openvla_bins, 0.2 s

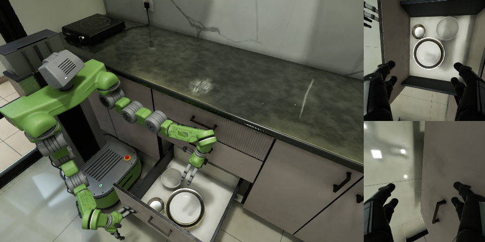R -291 539 1096, 38 46 80, 41 -86 30, 121, tips 18 -68 147, 18 68 147, -18 68 147, -18 -68 146. L 54 269 1094, -23 75 62, 49 -46 74, 121, tips 18 69 146, 18 -68 147, -18 -69 147, -18 69 147. Camera 1515, 0 -70 -71

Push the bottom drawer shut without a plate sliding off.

128 128 128 128 128 128 244 128 128 128 128 128 128 128 128 128 128 128 128 128 128 128 128 128 128 245 128 128 128 128 128 128 128 128 128 128 128 128
